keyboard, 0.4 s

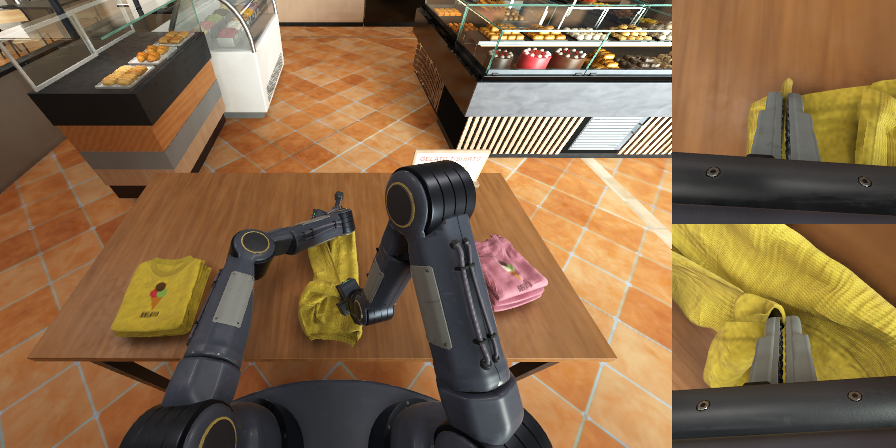R 23 746 364, -27 83 50, 47 56 -68, 2. L -66 764 689, -39 67 64, 86 50 0, 3. Base. Head 0 49. Camera 1592, 0 75 66, 100 0 0

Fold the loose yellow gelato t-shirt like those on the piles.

R> d6 f6 e1 j1 z3 L> d1 f2 j1 x2
